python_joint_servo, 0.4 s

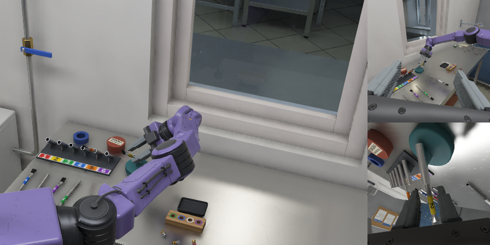R joints 97 57 53 43 138 95 5, 591 -466 88, 24 71 -66, -85 -17 -50, 32. L joints 138 56 44 119 46 -39 68, 466 37 342, 13 -99 -7, -98 -12 -18, 94. Torso joints 749. Camera -910 -83 1243, 78 -28 -55, -30 -95 6
right.servo_j([1.687, 1.002, 0.918, 0.745, 2.414, 1.653, 0.087])
right.gripper.move(0.032)
left.servo_j([2.402, 0.973, 0.764, 2.073, 0.800, -0.683, 1.195])
left.gripper.move(0.094)
torso.move(0.749)

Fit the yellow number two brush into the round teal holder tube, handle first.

right.servo_j([1.872, 1.119, 0.865, 0.968, 2.287, 1.524, 0.263])
right.gripper.move(0.041)
left.servo_j([2.404, 0.975, 0.763, 2.076, 0.799, -0.682, 1.195])
